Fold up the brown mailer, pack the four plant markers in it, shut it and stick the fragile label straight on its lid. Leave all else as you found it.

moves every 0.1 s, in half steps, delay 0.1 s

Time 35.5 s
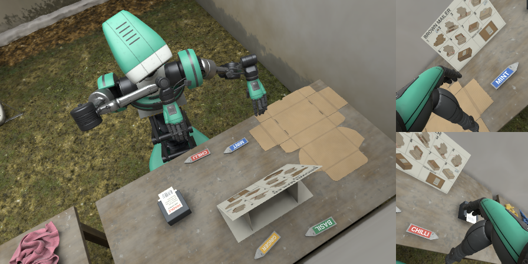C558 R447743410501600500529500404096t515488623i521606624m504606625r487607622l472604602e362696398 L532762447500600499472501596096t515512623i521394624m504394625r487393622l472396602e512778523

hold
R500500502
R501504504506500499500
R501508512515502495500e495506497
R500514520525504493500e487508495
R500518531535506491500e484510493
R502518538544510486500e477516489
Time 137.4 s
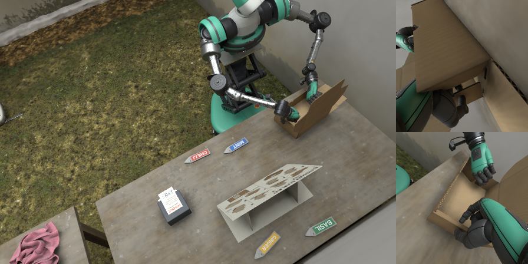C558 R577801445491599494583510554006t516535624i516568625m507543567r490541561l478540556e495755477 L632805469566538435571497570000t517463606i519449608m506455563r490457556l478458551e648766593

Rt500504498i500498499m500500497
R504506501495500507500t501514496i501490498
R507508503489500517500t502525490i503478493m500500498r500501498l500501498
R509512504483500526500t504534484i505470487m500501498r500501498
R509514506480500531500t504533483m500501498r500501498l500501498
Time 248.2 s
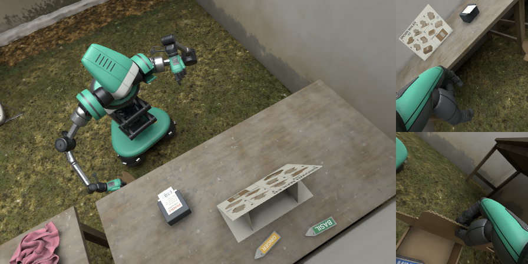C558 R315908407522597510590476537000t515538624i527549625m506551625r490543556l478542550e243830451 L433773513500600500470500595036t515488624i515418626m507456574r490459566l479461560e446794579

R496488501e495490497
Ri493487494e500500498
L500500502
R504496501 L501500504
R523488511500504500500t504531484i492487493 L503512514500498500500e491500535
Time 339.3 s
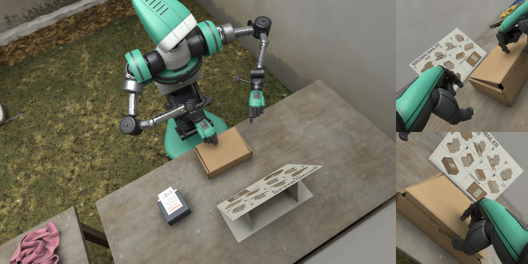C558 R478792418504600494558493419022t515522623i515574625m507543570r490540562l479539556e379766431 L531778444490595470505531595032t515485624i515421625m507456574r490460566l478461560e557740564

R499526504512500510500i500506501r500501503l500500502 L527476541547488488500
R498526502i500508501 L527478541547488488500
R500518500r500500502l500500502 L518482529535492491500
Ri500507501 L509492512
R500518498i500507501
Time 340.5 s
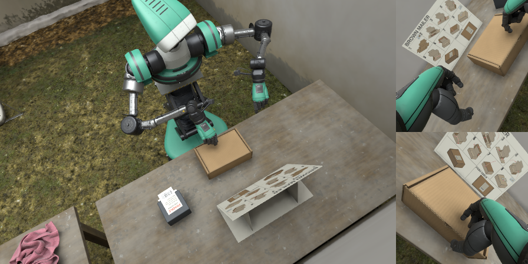C558 R478795419502600498558497419031t515514625i515577625m507543574r490540566l479539560e380767432 L537774453500600500500500600032t515485624i515421625m507456574r490460566l478461560e558742558

hold
hold
Ri501511501
Re507526513
R503516497e514548526
Re520562537
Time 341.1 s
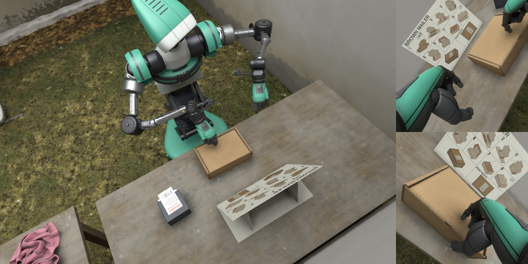C558 R478795419502600498558497419031t515514625i515578625m507543574r490540566l479539560e381771434 L537774453500600500500500600032t515485624i515421625m507456574r490460566l478461560e558742558

Ri501512501e521562541
Re524560544
R502500498t500505500i500498501e525542531
R501470496i500495500e526512509
R486448483501500496500t500505500i500493499
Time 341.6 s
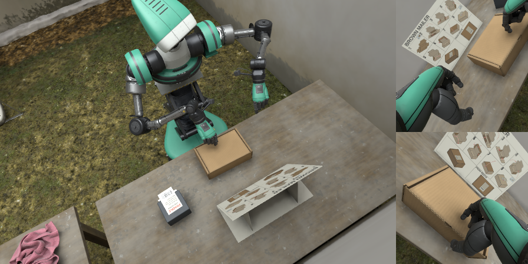C558 R478794419501600499558499419030t515516625i515579626m507543574r490540566l479539560e386782441 L537774453500600500499500600032t515485624i515421625m507456574r490460566l478461560e558742558

R455442463497502484500t500505500i500494499
R425462445493506475500t500506499i500492499l500500499
R407480430489508470500t500501500i500498500l501500500
R404490424489508466500t500504499i500496499
R404494422489508466500t500499500i500502500
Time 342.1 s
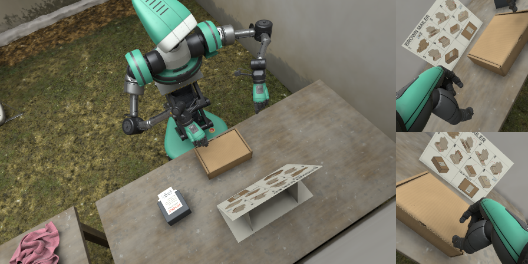C558 R463784407518598493553484417019t515523624i515569625m507543574r490540566l479539559e364782445 L537774453500600500500500600032t515485624i515421625m507456574r490460566l478461560e558742558

R404494422487508466500
R402494425485508466500
R402494425483508467500 L500500500
R404494424483508469500
R404494422483508469500
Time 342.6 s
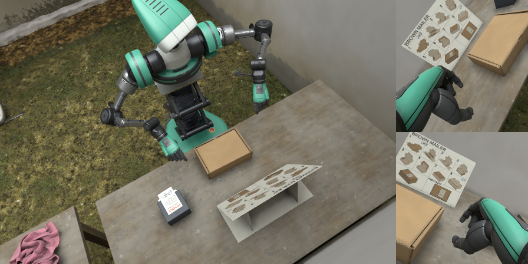C558 R439782388544587478540459418020t515522624i515571625m507543574r490540566l479539560e336775462 L537774453500600500499500600032t515485624i515421625m507456574r490460566l478461560e558742558

R406496422483508469500
R406498424481510469500
R404498424479510470500
R423498439482508475500
R458498466
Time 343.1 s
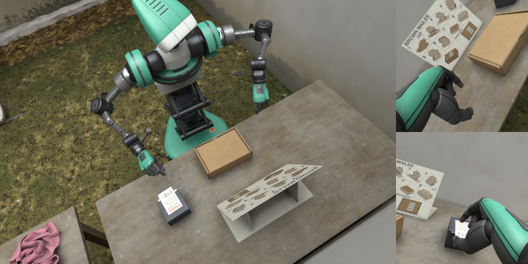C558 R415780368563568461521437425020t515522624i515571625m507543574r490540566l479539560e326767470 L537775453500600500500500600032t515485624i515421625m507456574r490460566l478461560e558742558

hold
hold
hold
hold
R500534500485500489500
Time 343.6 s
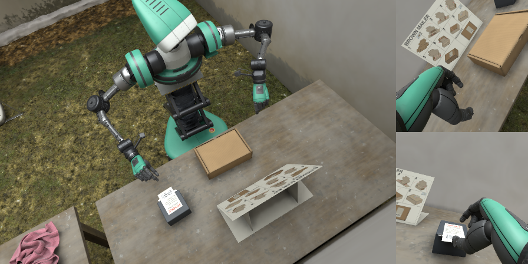C558 R412780366564565459518435426020t515522624i515571625m507543574r490540566l479539560e325766470 L537775453500600500499500600032t515485624i515421625m507456574r490460566l478461560e558742558

R499568496473500481500
R505578487473500481500
R515558474479500486500
R523538466488500492500
R527524462495500497500
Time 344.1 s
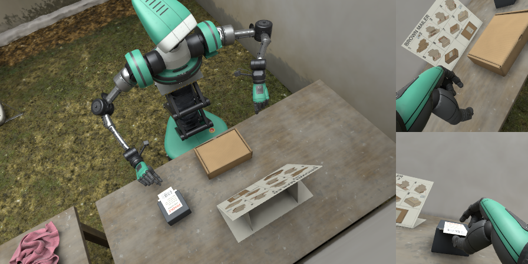C558 R414793362571548449510421439020t515522624i515571625m507543574r490540566l479539560e332774467 L537774453500600500499500600032t515485624i515421625m507456574r490460566l478461560e558742558

R528512459
R527510462
R517506474
hold
hold
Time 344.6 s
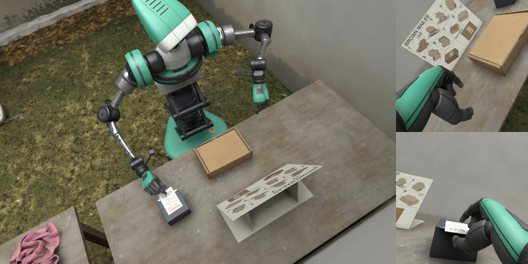C558 R420796353572547448509420440020t515522624i515571625m507543574r490540566l479539560e338776460 L537775453500600500499500600032t515485624i515421625m507456574r490460566l478461560e558742558

hold
hold
hold
R498500500
hold
R498500500
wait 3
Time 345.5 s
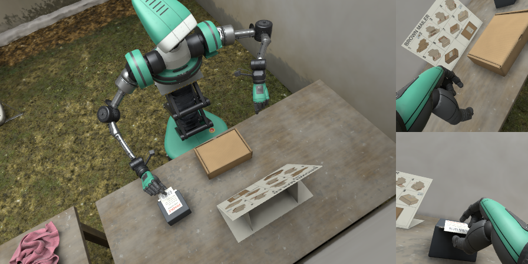C558 R419796353571547448509421440020t515522624i515571625m507543574r490540566l479539560e338776460 L537775453500600500499500600032t515485624i515421625m507456574r490460566l478461560e558742558

Rt500504500i500496500
hold
Rt500504500i500496500
Rt500504500i500496500
Ri500496500
Rt500503500i500496500
Rt500503500i500496500
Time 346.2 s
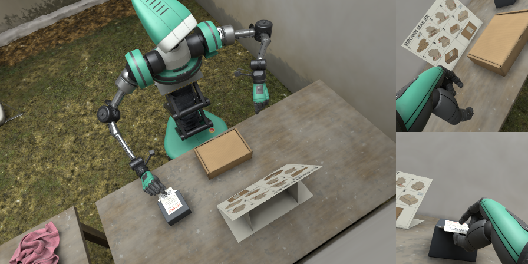C558 R419796353571547448509421440010t515529624i515564625m507543574r490540566l479539560e338776460 L537775453500600500499500600032t515485624i515421625m507456574r490460566l478461560e558742558

Rt499503500i500496500
Rt499504500i500495500
Rt500504500i501495500
Rt500504500i500495500
Rt500504500i500495500
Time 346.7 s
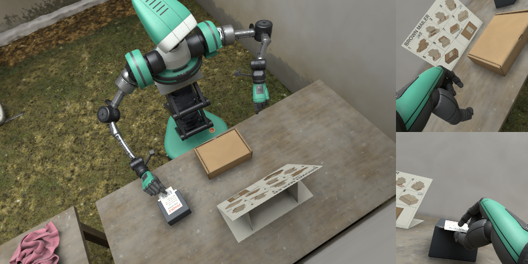C558 R419796353571547448509421440002t515534624i516558625m507543574r490540566l479539560e338776460 L537775453500600500499500600032t515485624i515421625m507456574r490460566l478461560e558742558

Rt500504500i501495500
Rt500504500i501495500
Rt500504500
Rt500501500i500498500
Rt501507498i501491497m500500499r500500499l500500499
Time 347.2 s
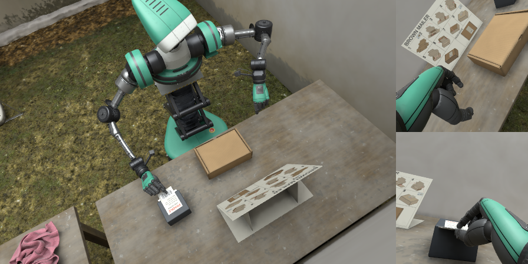C558 R419796353571547448509421440000t515538625i517553626m507543574r490540566l479539560e338776460 L537775453500600500499500600032t515485624i515421625m507456574r490460566l478461560e558742558

Rt502515494i503483493m500500497r500500497l500500498
Rt503521491i504479490l500500497
Ri503482491m500500497r500500497
R500498502m500500497r500500497l501501497
R500492500i503481491m500500497r500500497
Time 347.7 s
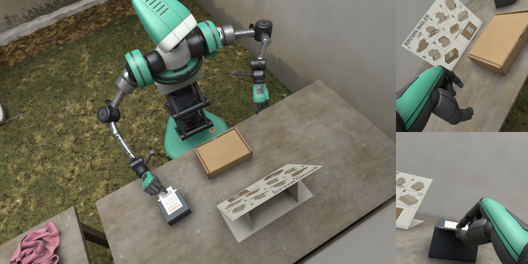C558 R419796353571547448509420440000t515540624i517550625m507543570r490540562l479539557e338776460 L537775453500600500499500600032t515485624i515421625m507456574r490460566l478461560e558742558

R500484498t503518492m500500497r500500497l501501498
R501474496m500500497r500500497l500500498
R503460495
R505446493i503480490m500500497r500501498l500500498
R503436495
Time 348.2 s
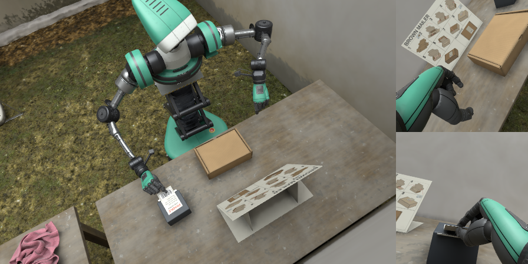C558 R420790352571547448509421440000t515541623i517550625m507543566r491540558l479540553e337775459 L537775453500600500499500600032t515485624i515421625m507456574r490460566l478461560e558742558

R500432498
R495428507m500501499r499501499l500501499
R491420514
R491434516
R496464509t503517493m500501499r500501499l500501499
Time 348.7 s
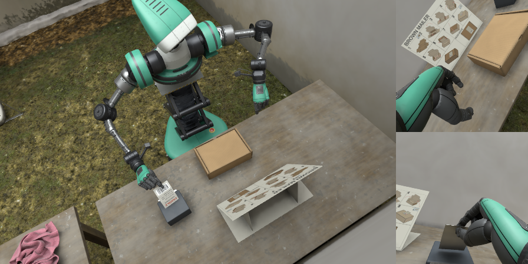C558 R419772353571547448509421440000t515541623i518550625m507544563r490542557l479541551e333771461 L537775453500600500500500600032t515485624i515421625m507456574r490460566l478461560e558742558

hold
hold
hold
hold
R498498500
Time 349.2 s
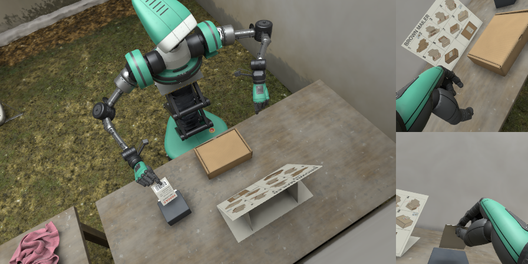C558 R419769354571547448509421440000t515541623i518550625m507545562r490542556l478542551e333771461 L537775453500600500499500600032t515485624i515421625m507456574r490460566l478461560e558742558

hold
Re502504502
hold
hold
R500498500
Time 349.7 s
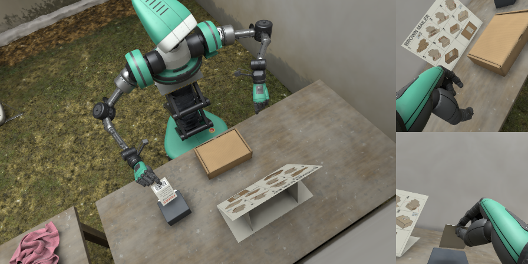C558 R419769354571547448509421440000t515541623i518550625m507545562r490542556l478542551e333771461 L537775453500600500499500600032t515485624i515421625m507456574r490460566l478461560e558742558

Re504506501
hold
Re505510503
Re505510503
R505498505 L497500495500502500500t500497500i500502500
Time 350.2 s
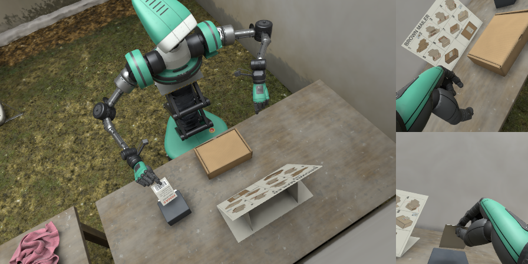C558 R419769354571547448509421440000t515541623i518550625m507545562r490542556l478542551e334771461 L537775453500600500499500600032t515485624i515421625m507456574r490460566l478461560e558742558

R537498529500504498500e510524510 L486502464500520500500t500491500i500508500
R571498556501506496500e517536515 L475504432500540500500t500495500i500510500
R599496579503510493500e528546515 L467506411500550500500t500496500i500504500
R616486594500514492500 L466504409500552500500t500497500i500503500
R607484590500512492500 L467504411498552500500i500502500
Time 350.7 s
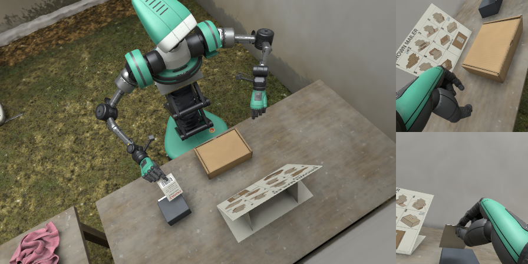C558 R433770365570547447505422438000t516541623i518550625m507545562r490542556l478542551e338779463 L532775439500600500526500597021t515479624i515429625m507456574r490460566l478461560e557750538

R592494578501508496500 L467504411498552500500t500497500
R592498576503506495500e563554507 L464506409498552500500t500496499i500504499m500500499r500500499l501500499
R592496576503506495500e571554507 L464504409498552500500t500499500i500501500m499500500
R594496576503508495500e582554511 L467504411498552500500t500497500i500503500
R594498576501508496500e592556517 L470504418500548500500t500491498i501509498m500500497r500500498l500500498
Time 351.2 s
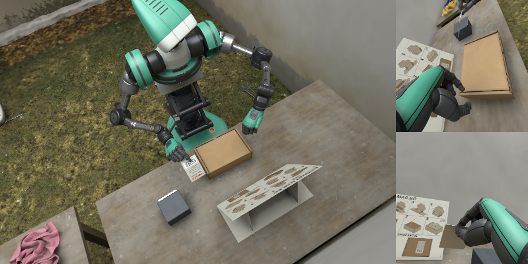C558 R457768383568545442497423436000t516541623i518550625m507545562r490542556l478542551e356793465 L523776416498600500567501574016t516475624i515432625m506456574r490460566l479461559e547753508

R594494576501508496500e597550524 L480502447498530498500t500499500i500501500m501500500r500500501l500500501
R592496576503508495500e600544530 L491500479498512498500t499503501i499496501m500500501r500500501l500500501
R592494578501508496500e604536535
R588496575501506496500e595526535
R557496547t504516493 L502500502t500501500
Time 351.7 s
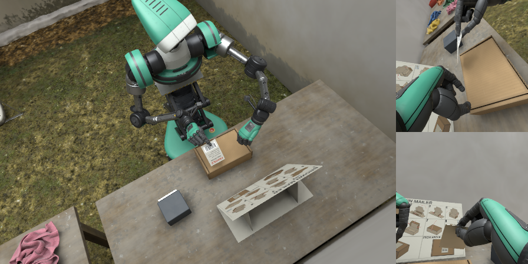C558 R481768402565543438489424436000t516541623i518550625m507545562r490542556l478542551e381804472 L519777407499600499579502561015t515474624i515432626m506456574r490460566l479461560e541751500

R522498518
hold
hold
hold
hold
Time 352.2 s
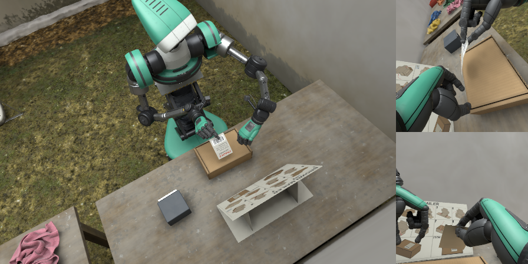C558 R486767406565543437488425436000t516541623i518550625m507545562r490542556l478542551e384804473 L519777407499600499579502561016t515475624i515432626m506456574r490460566l479461560e542751500

L500500502
L499498504
hold
hold
hold
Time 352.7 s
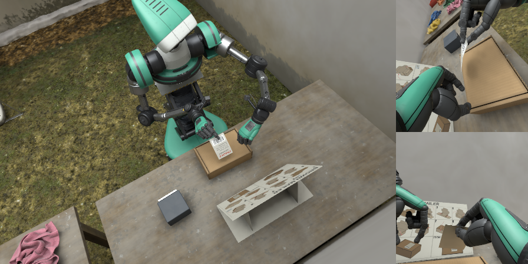C558 R486767406565543437488425436000t516541623i518550625m507545562r490542556l478542551e384804473 L519777408499600499579502561016t515475624i515432626m506456574r490460566l479461560e542751500

R500508502495498513500
R500518502491496526500
R502522500492496522500
R503522497
R502514498
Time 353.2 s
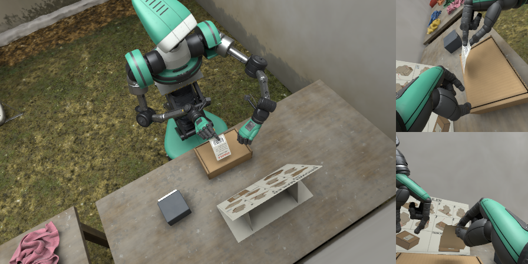C558 R486771406560548437499421439000t516541623i518550625m507545562r490542556l478542551e382803471 L519777408499600499579502561016t515475624i515432626m506456574r490460566l479461560e542751500

R500506500
hold
hold
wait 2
R500498500
R502496500
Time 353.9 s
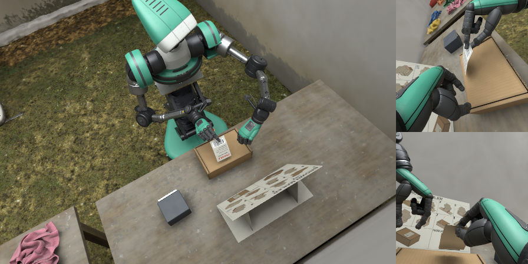C558 R486772406561549437499421439000t516541623i518550625m507545562r490542556l478542551e382803471 L519777408499600499579502561016t515475624i515432626m506456574r490460566l479461560e542751500

hold
hold
hold
R498500500500498498500 L485502495
R498502500501496496500 L468506486
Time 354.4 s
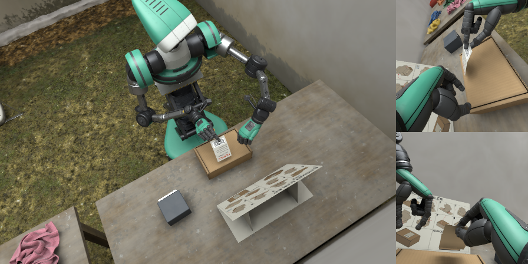C558 R487772406561548437499421439000t516541623i518550625m507545562r490542556l478542551e382803471 L519777407499600499579502561016t515475624i515432626m506456574r490460566l479461560e542751500

R498512500 L457510483
R498522502500498500500 L459510480
R497526505 L459508482
R496524509 L459508482
R492524512 L462508484
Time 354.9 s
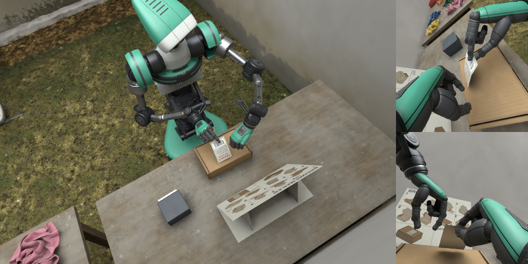C558 R486777407563548438500421438000t516541623i518550625m507545562r490542556l478542551e379804474 L508779403499600499579502561016t515475624i515432626m506456574r490460566l479461560e537752495

R491524516e482502512 L460510484
R490532521 L459510482
R489538523 L459510482e484496483
R488544521 L461508482
R492542518500500498500 L460510484
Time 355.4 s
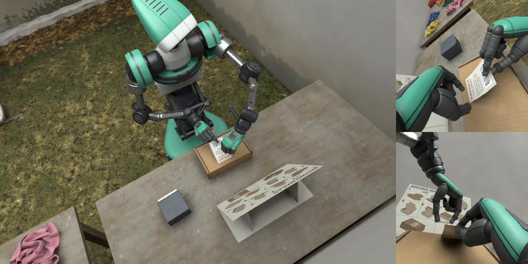C558 R484786412563548438500421439000t516541623i518550625m507545562r490542556l478542551e374805479 L498782399499600499579501561016t515475624i515432626m506456574r490460566l479461560e533752491

R493538514 L458528495
R496530509 L460548504
R497518505 L472554512
L486548513
L496536509
